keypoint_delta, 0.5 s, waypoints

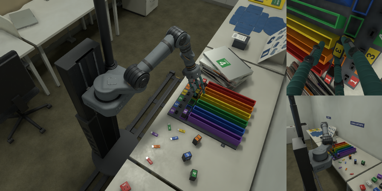R 388 1102 882, 40 88 -27, -84 23 -49, 52. Base. Camera 1192, 0 79 61, 100 0 0

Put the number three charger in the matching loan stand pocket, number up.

R500510499493502496509497505 B500500500
